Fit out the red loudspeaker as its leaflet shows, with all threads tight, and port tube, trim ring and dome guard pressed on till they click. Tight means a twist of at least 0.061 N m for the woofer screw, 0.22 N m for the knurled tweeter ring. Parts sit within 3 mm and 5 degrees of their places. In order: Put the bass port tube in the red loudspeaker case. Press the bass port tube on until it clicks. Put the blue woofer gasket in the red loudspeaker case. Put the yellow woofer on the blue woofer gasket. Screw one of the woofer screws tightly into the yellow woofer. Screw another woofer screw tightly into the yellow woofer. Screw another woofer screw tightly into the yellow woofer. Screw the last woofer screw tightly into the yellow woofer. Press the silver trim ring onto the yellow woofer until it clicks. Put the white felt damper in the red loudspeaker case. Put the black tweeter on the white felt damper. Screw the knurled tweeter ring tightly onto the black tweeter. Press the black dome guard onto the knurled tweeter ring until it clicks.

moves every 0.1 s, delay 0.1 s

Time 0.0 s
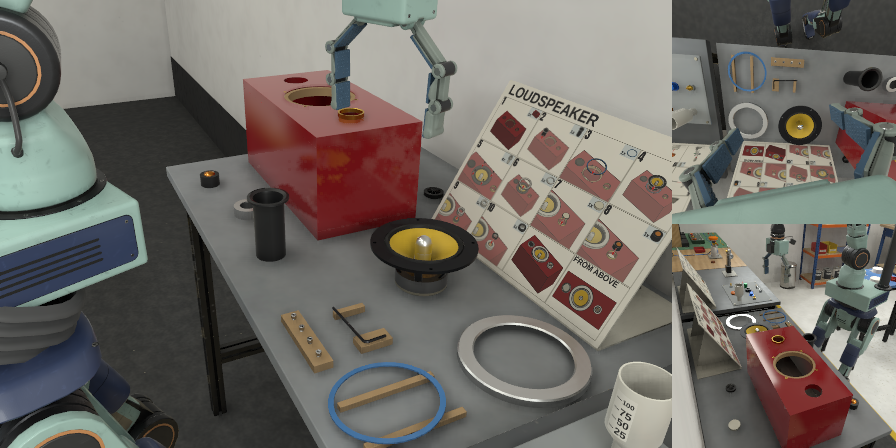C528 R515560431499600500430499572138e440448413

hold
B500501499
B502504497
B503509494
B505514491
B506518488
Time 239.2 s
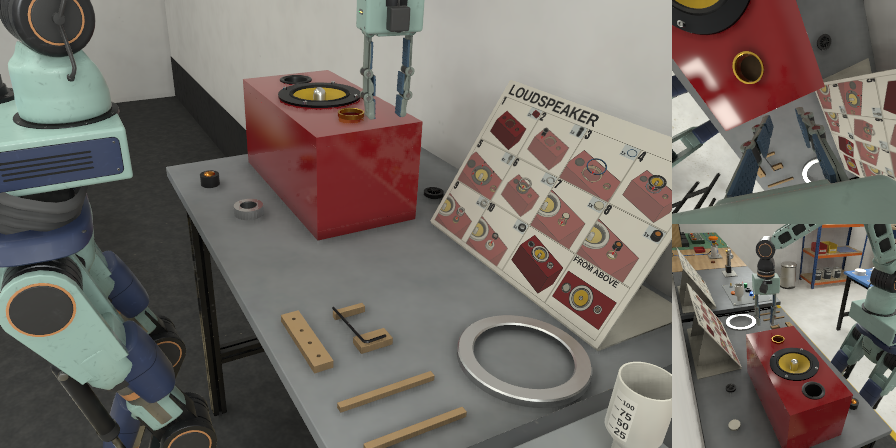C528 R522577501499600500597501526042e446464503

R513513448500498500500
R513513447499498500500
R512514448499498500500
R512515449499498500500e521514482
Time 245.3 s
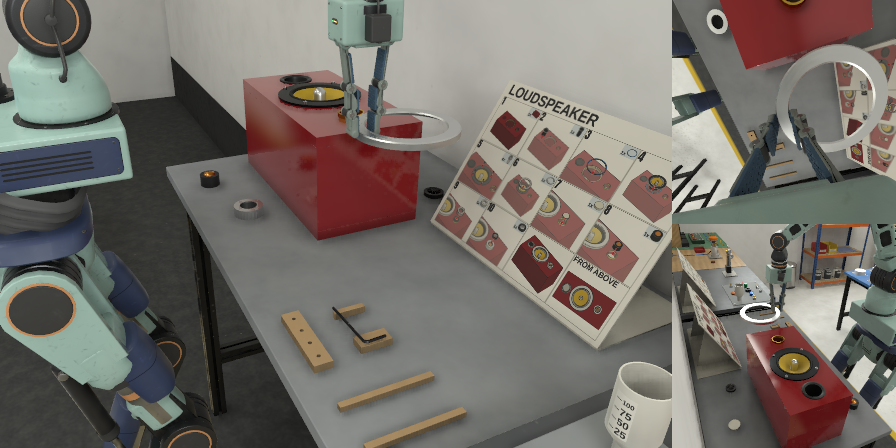C528 R510575480500600500592500540022e440456491

R477492547
R477493548
R476494549501500501500
R477494548
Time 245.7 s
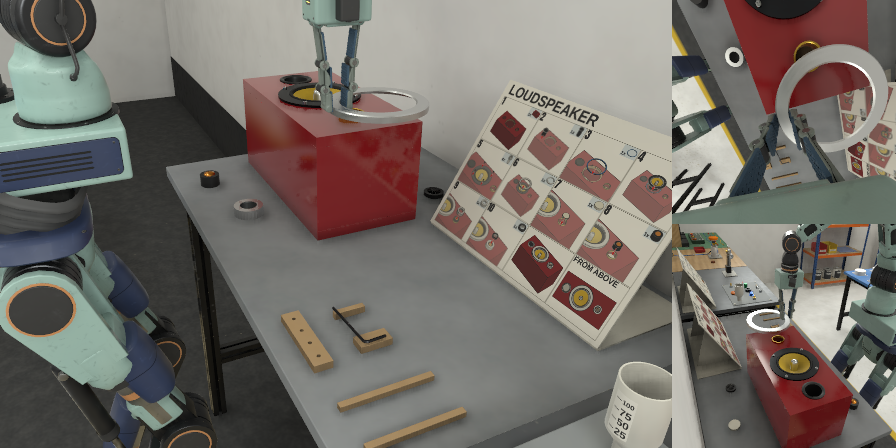C528 R499571501500600500592500540022e429452494

R476495548
R476497548
R477498549
R477499549
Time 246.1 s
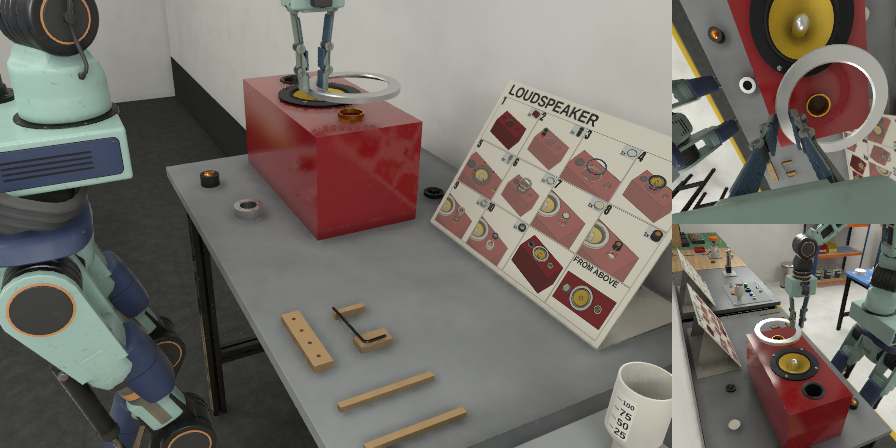C528 R489570522499600500592501540022e422450496

R476501549
R477503547
R479507543502500500500
R483511536
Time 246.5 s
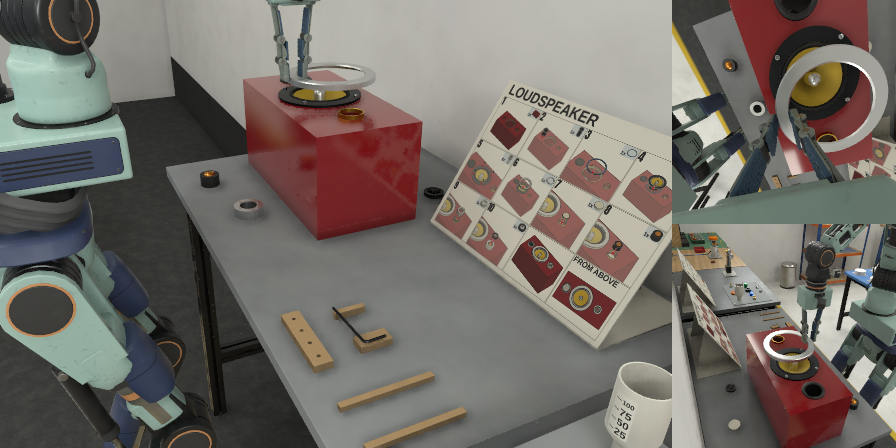C528 R479570542499600500592501540022e419451502

R490515521
R496515508
R500510500
R500503499
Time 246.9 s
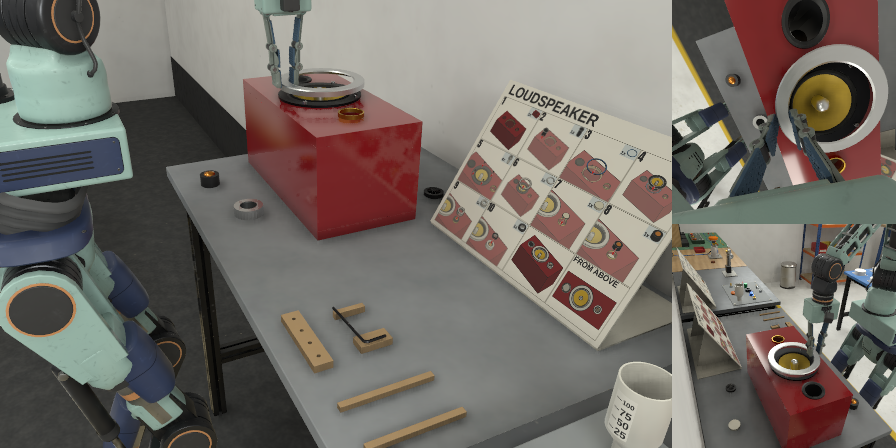C528 R475576550499600501592501540022e419453507

hold
hold
R499504498499500500500
R497509496498500500500
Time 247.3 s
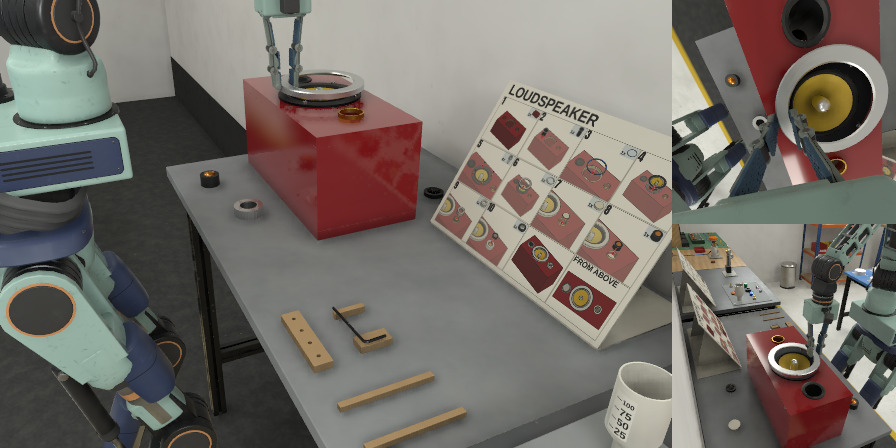C528 R475577550499600501592500540022e420453507

R498510498
R499507500
R500505500
R500505499
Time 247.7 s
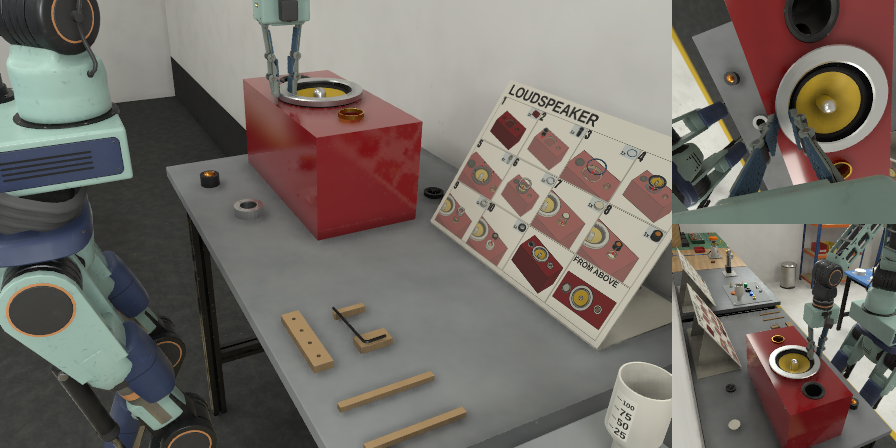C528 R474581549499600500592501540022e420454509

hold
R500503500
hold
hold
R500500500
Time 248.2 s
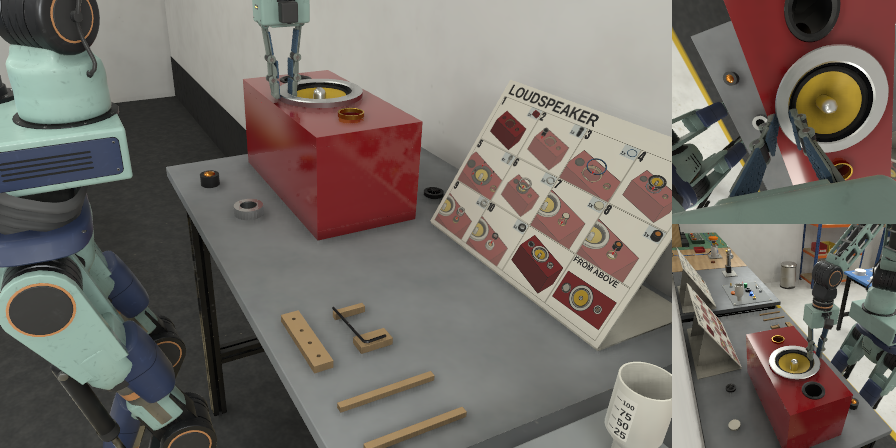C528 R474581549499600500592501540022e421455510

R500498500
R500497500
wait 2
R500497500500500500514
hold
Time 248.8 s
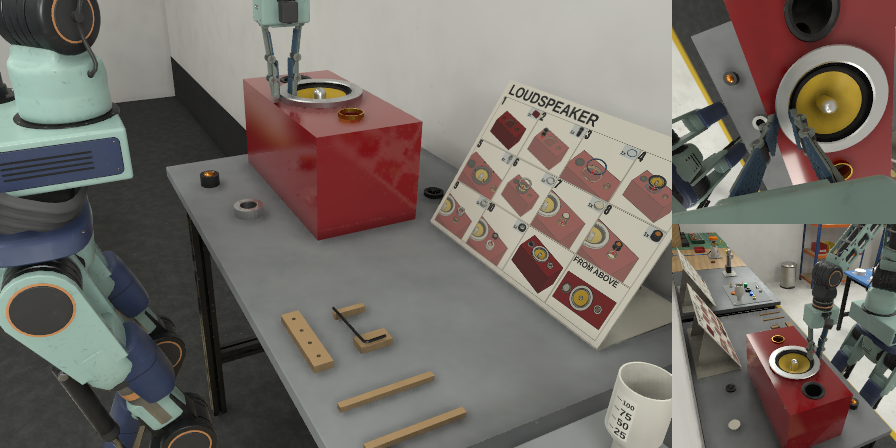C528 R474581549499600500592501540022e420455509

hold
hold
R500501500
hold
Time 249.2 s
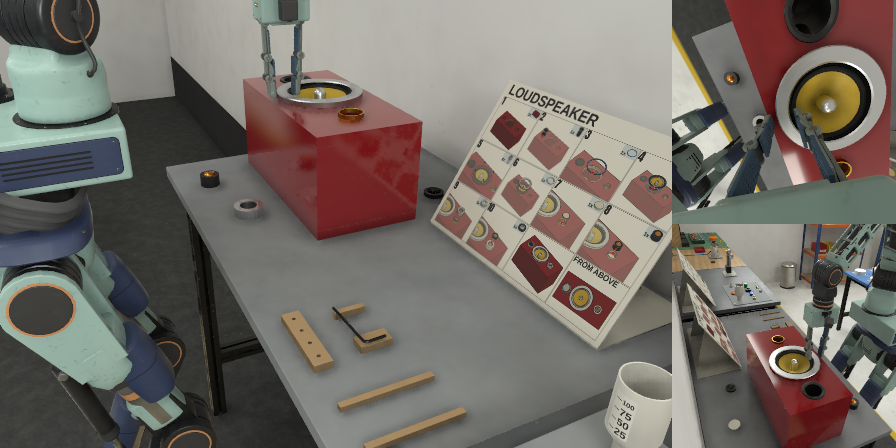C528 R474580549499600500592501540036e420454509

R500495500
R500485500
R507475504501502500522
R518467510501504501500
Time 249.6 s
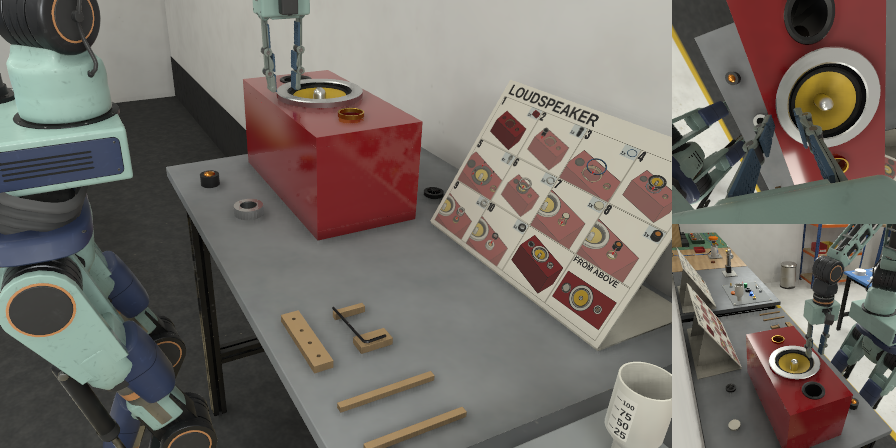C528 R475576549499600500592501540036e419454508

R531468516502505501500
R540476522502506501500
R546486525502506501500
R548495526503506501500
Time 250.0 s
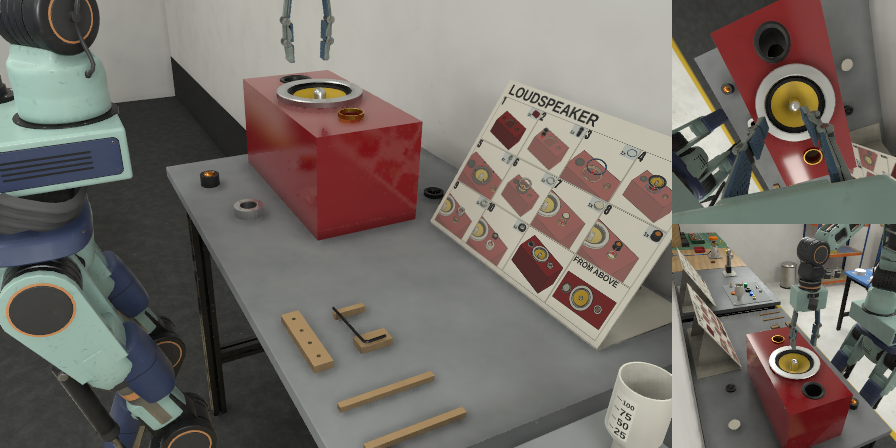C528 R489564557498600503595501532058e423455509

R549503526503506501500
R549509526503506500500
R547516527503506500500
R544522525504506500500
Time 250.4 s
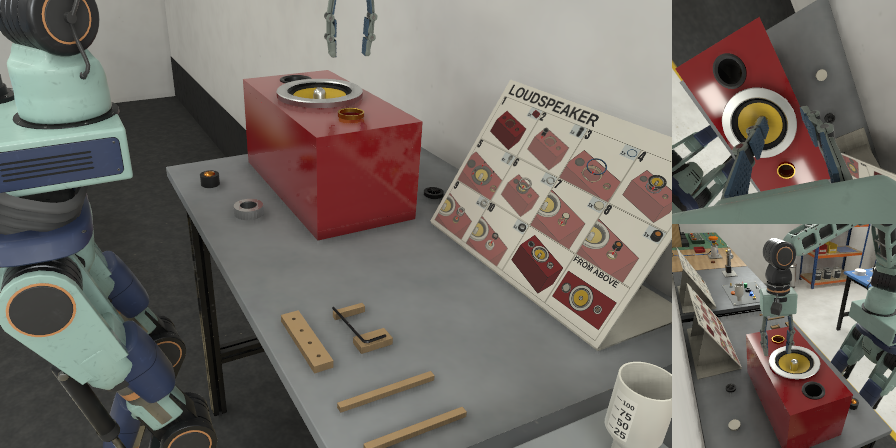C528 R510565568496600506597502523058e438467520

R541529523504506499500
R539535522503506499500
R535540520503506499500
R531545518504506499500
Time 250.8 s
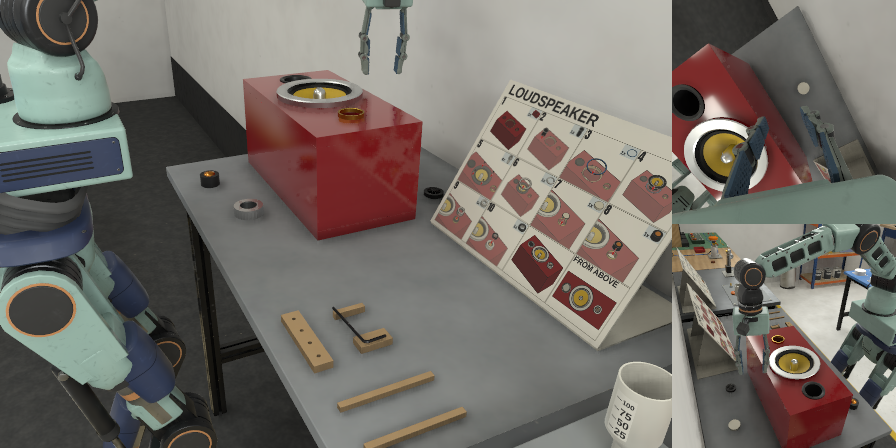C528 R527578578496599510599502515058e453486528

R526548515504506499500
R521551512504506499500
R517554509504506499500
R513555508504506499500
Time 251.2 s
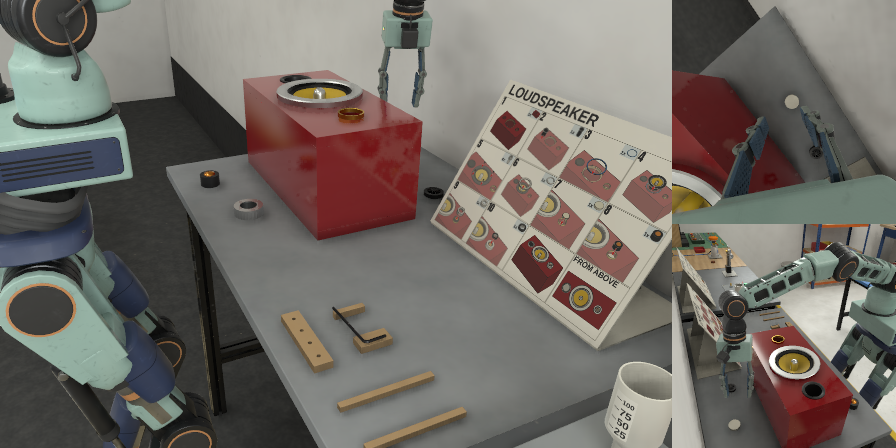C528 R537599583497599515600502506058e465507530

R509553506504506499500
R506549504503506499500
R503540502502505499500
R501529500
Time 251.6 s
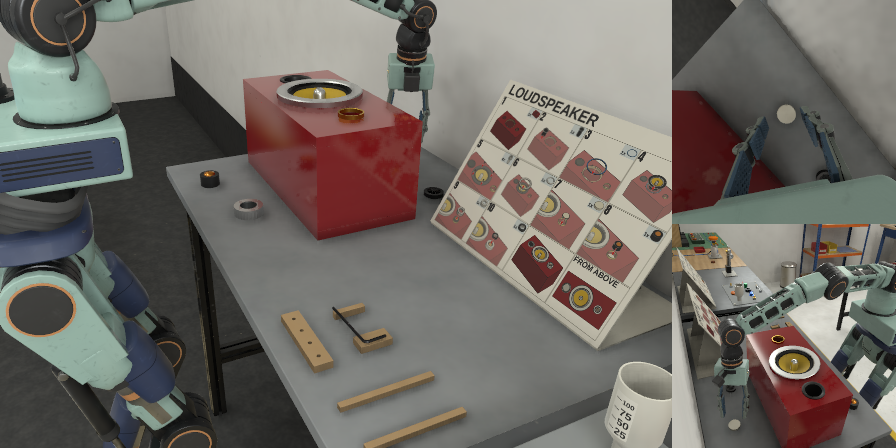C528 R541620585499598519600502497058e469523530

R501516500501501499500
hold
hold
R499500501
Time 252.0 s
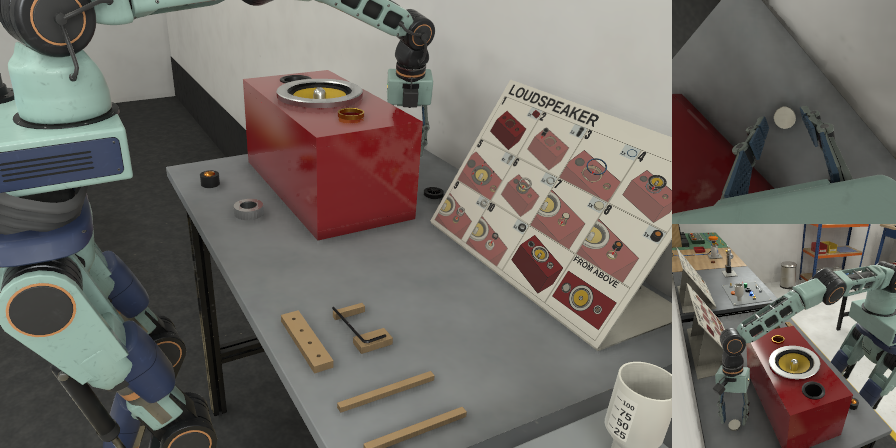C528 R541626585500598520600501496058e470527530

hold
R500503500
R500508500501500500500
R500510500
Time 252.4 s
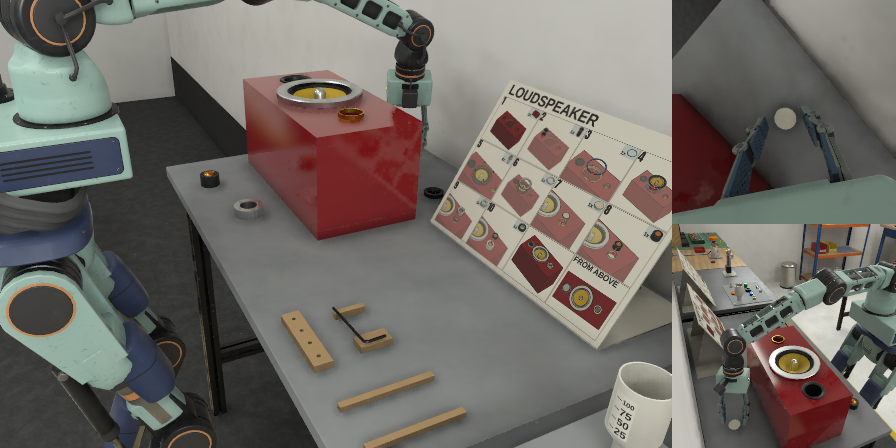C528 R541627586500598520600501496058e470527530

R500507500
R500505501
R500505501
R500504500
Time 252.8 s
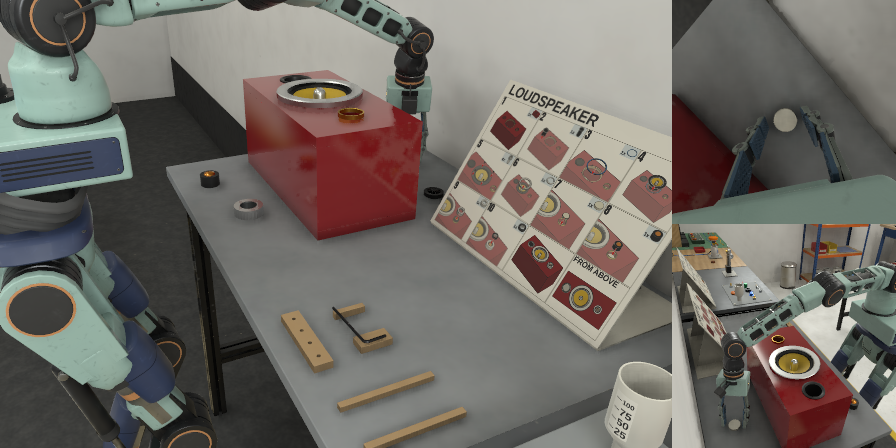C528 R541630586500598521600501496058e470529530

hold
R500501500500500500460
R500500500500500500460
R500501500500500500460
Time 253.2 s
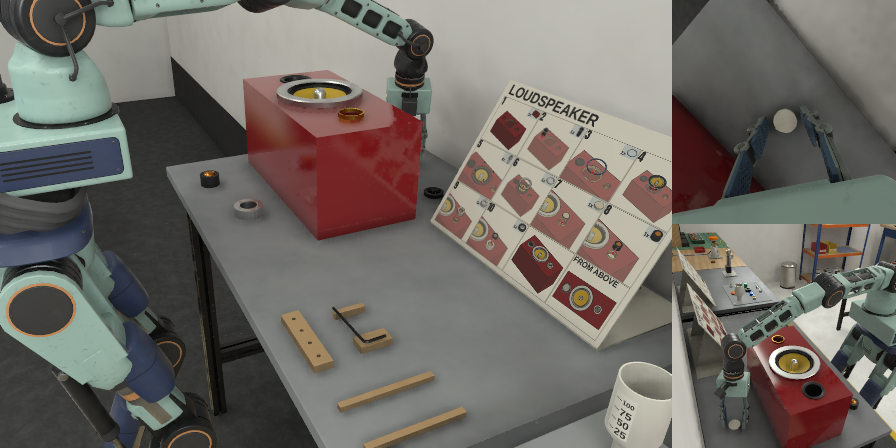C528 R541631586500598521600501496050e470530530

R500500500500500500460
R500500500500500500490
R500500500500500500490
R500500500500500500490
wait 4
R500491500
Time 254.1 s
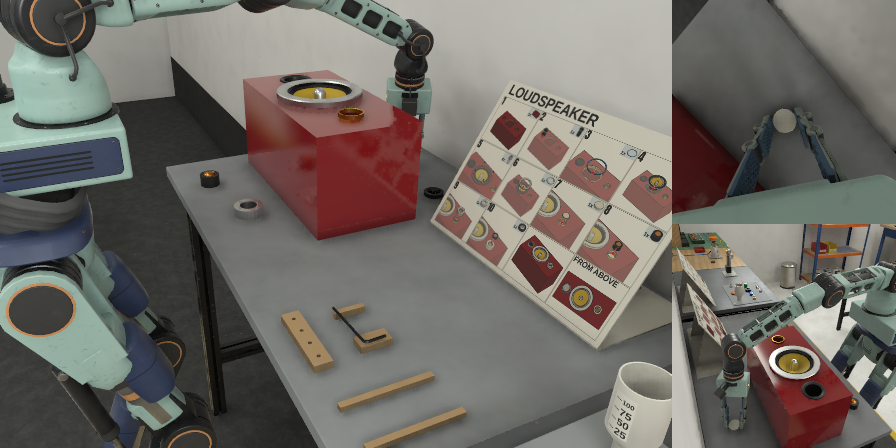C528 R541631586500598521600501496038e470530530

R500480500
R499466499
R498457496
R497450494e491462501
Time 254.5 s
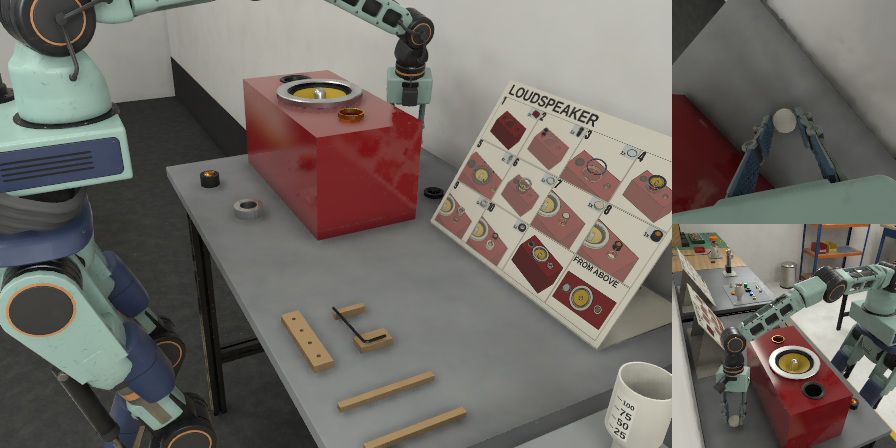C528 R541623586500598521600501496038e469523530

R496449491
R494450488
R492451484
R489453480
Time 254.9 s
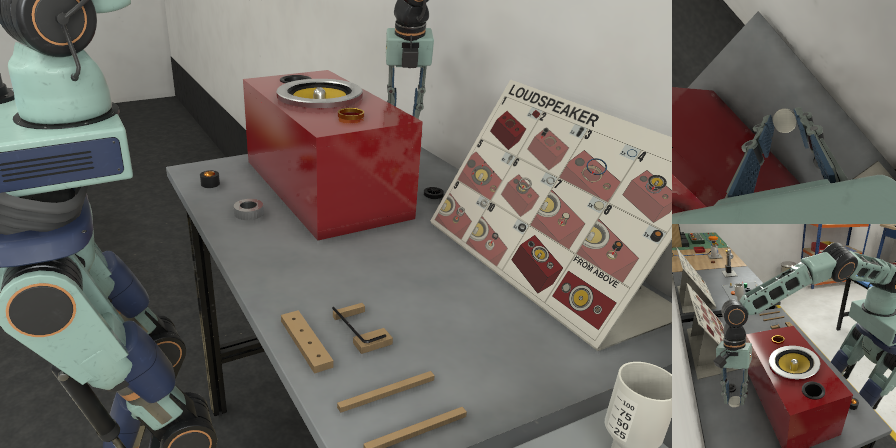C528 R539602582501598521600500496038e464505529

R487455477
R485458472
R484462468499500501500
R481468465
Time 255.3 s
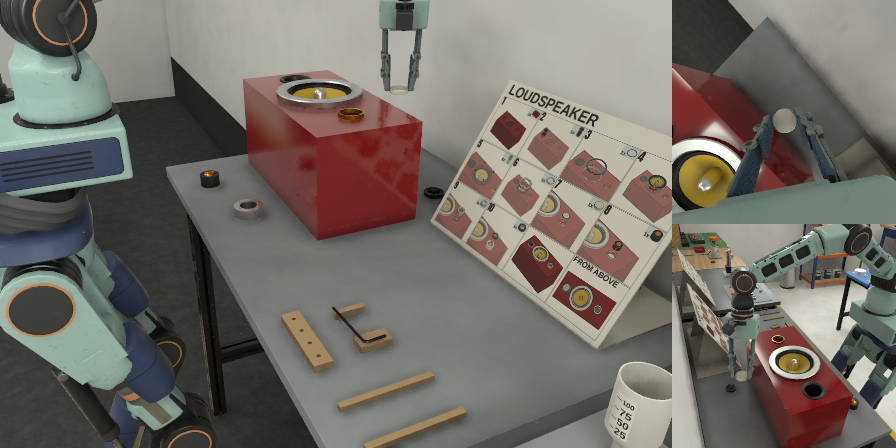C528 R534582572501598521600500496038e457486523

R479472461
R478477458
R477482456
R477489455
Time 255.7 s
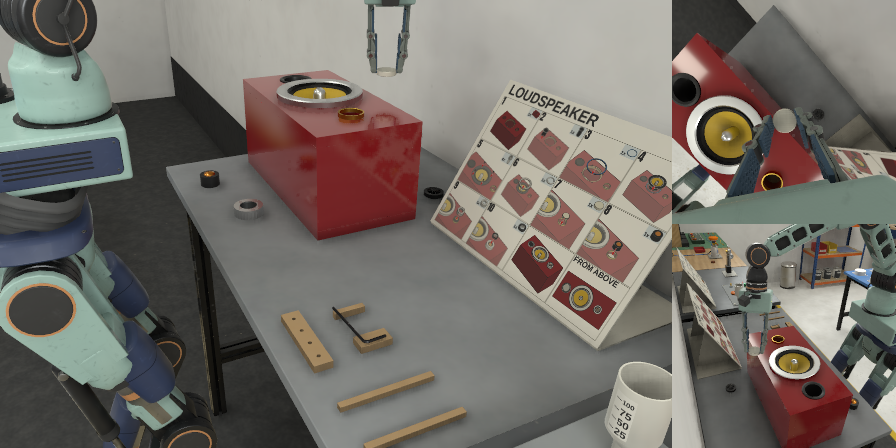C528 R525569556501598521600500496038e447469514

R476494454
R476501453
R477507455
R480515462
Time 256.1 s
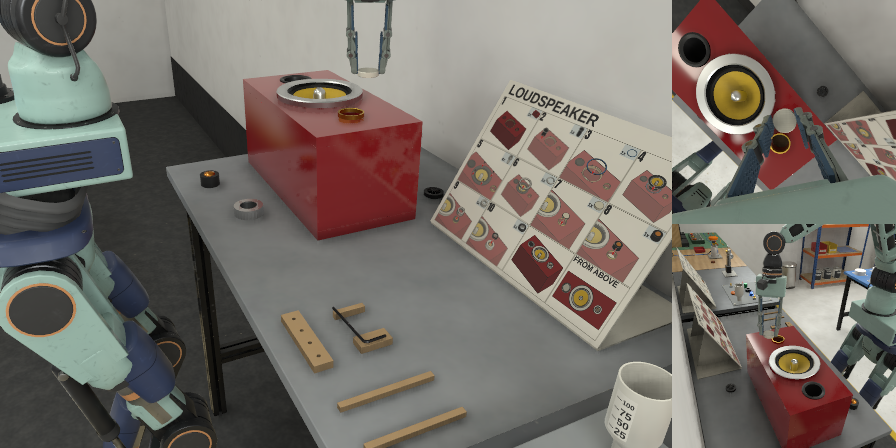C528 R514566536501598521600500496038e438458503

R485520471
R492520485
R497516495
R500509500
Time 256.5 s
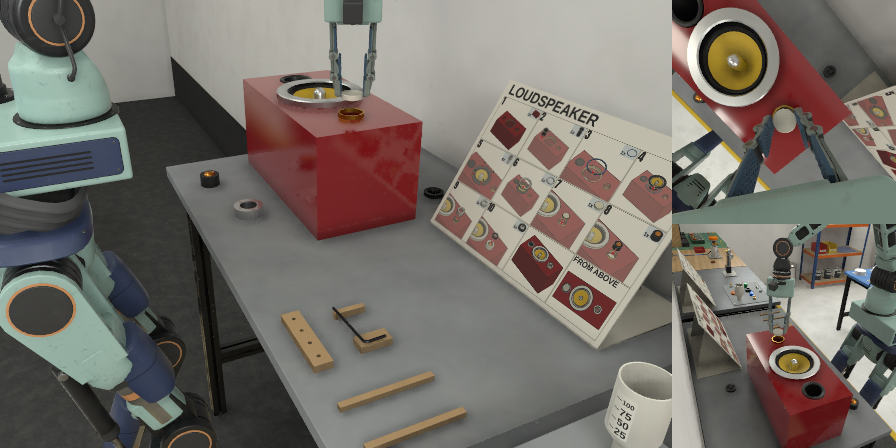C528 R508574524500598521600501496038e436456498

hold
R500500500
hold
R500501500
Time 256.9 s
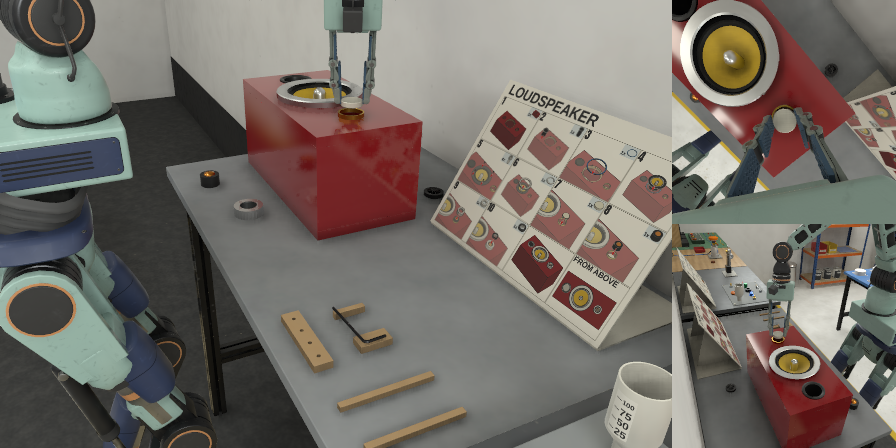C528 R508576524500598521600501496038e437457499

R500505501
R499509502
R499510501
R500508500
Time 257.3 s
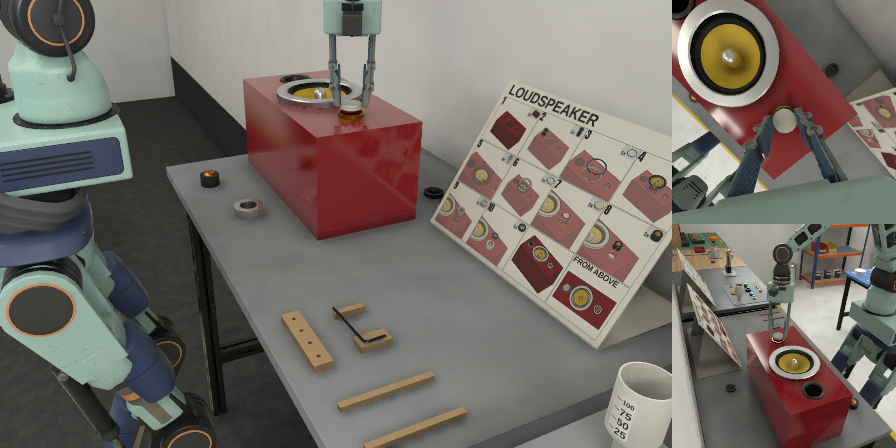C528 R507578524500598520600501496038e438457499

hold
hold
R500500500
hold
R500500500500500500514
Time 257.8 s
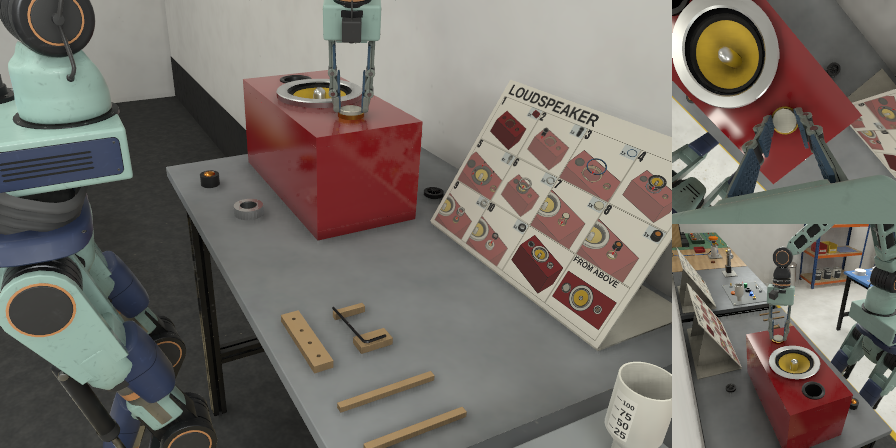C528 R507580524500598521600501496038e438458500

R500500500500500500512
hold
hold
R500499500
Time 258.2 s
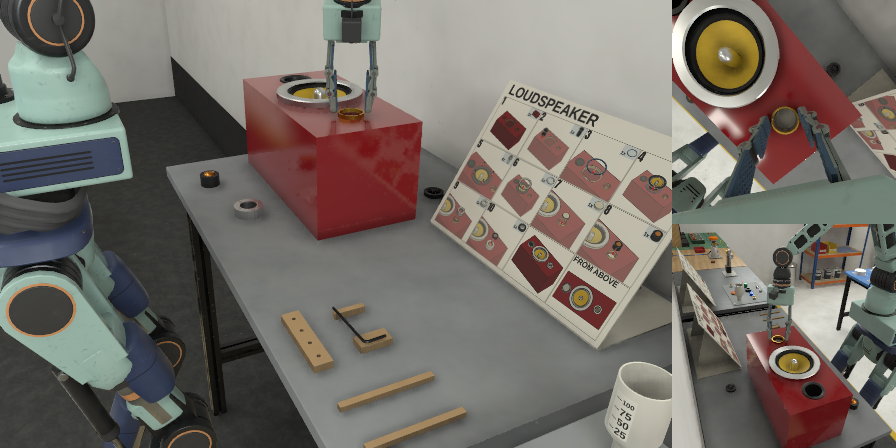C528 R507580524500598521600501496050e438458500

R500492500500498500500
R497483501499495500510
R487475506498489500500
R475473512498482500500
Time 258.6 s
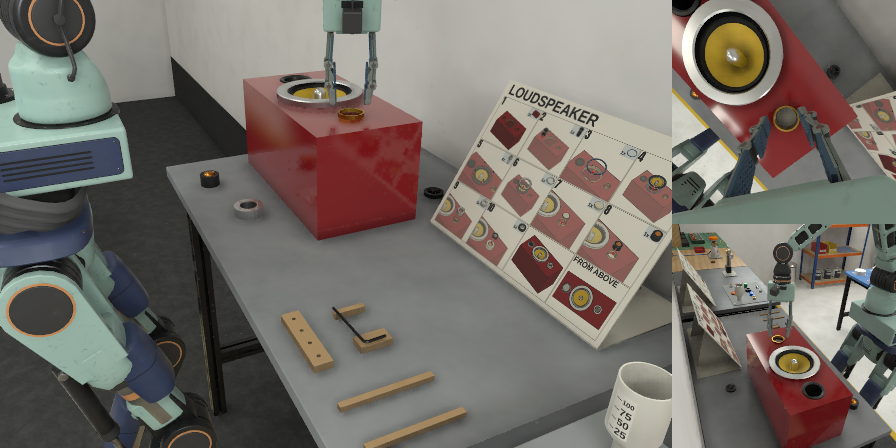C528 R506575524499598520600501502052e437457499

R464479516498478500500
R458487518498477500500
R455495519498477500500
R456499519498477499500
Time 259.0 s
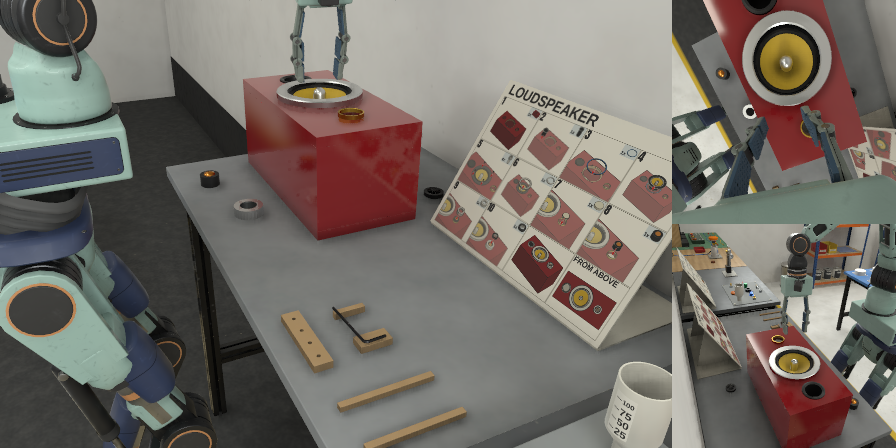C528 R490567531494599516594500533060e426451495

R455503520498477499500
R456507520498477499500
R457511519498477499500
R457514519498477499500
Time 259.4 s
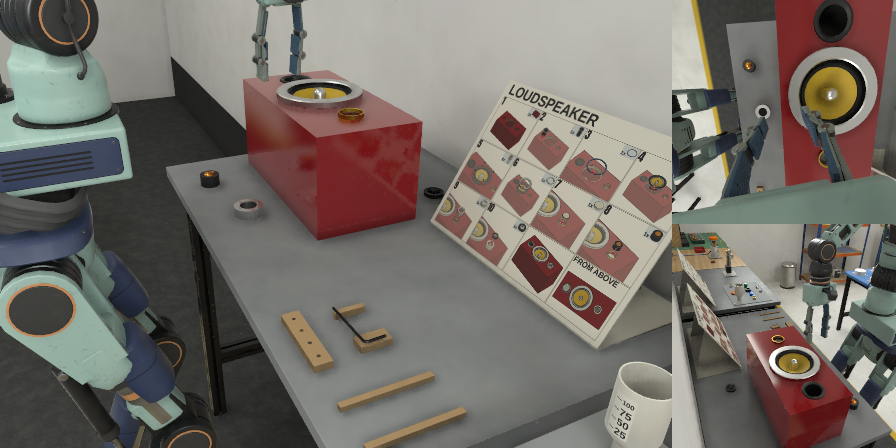C528 R471569540492599510577499564060e418449493

R459517518498477499500
R459521518498477499500
R461525518499477499500
R463528516500477498500
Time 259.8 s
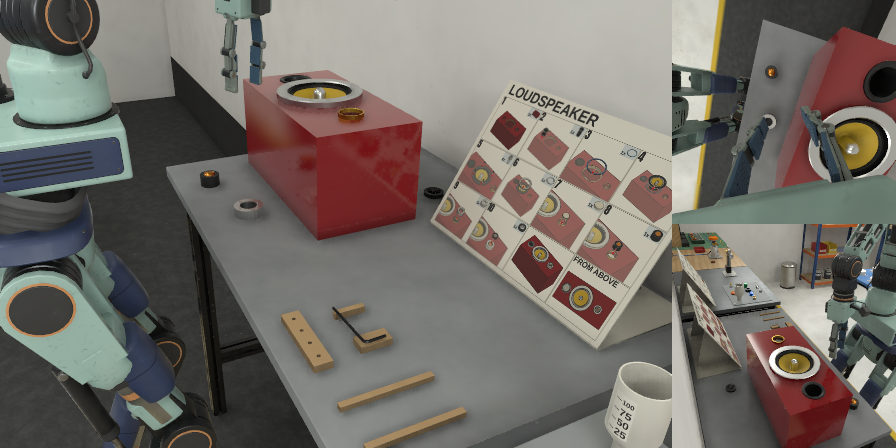C528 R453577547492600504550500586060e415449495

R466531515500477498500
R469535514500477498500
R474539512500477498500
R478542510500477498500
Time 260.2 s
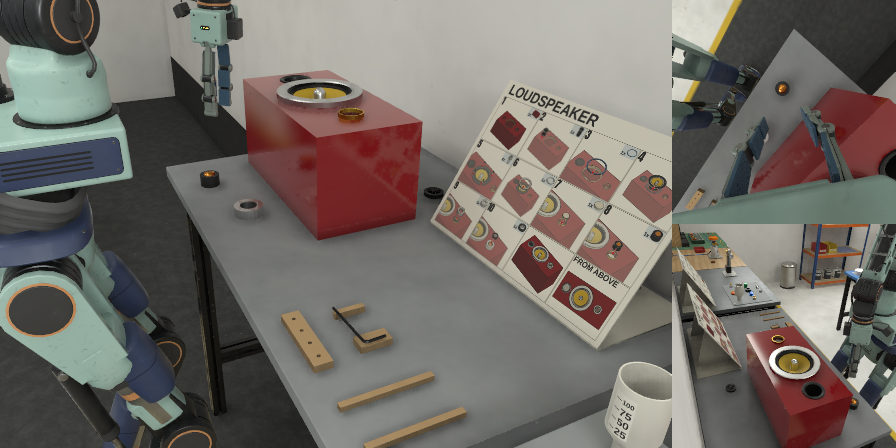C528 R439592554495600501518500598060e416452505

R482543507500477498500
R486544506501478498500
R491542504501480498500
R495537502501483498500
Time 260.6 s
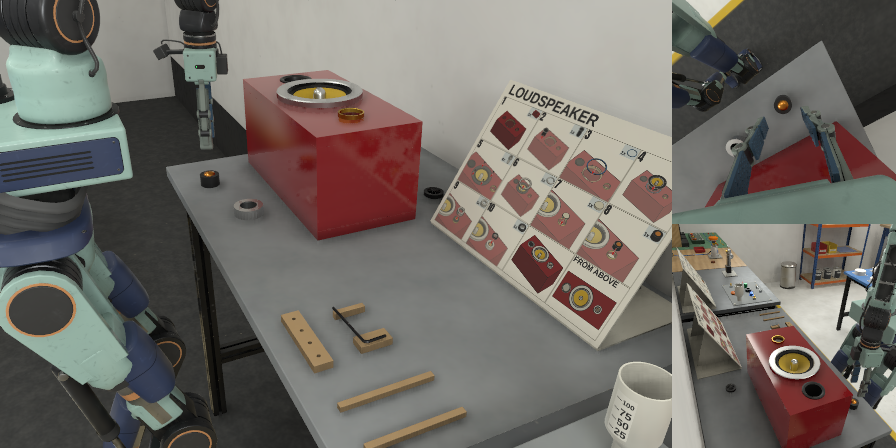C528 R432611556497600499484500599060e420460520

R499527501501489499500
R500517500501494499500
R501508500
R500502500
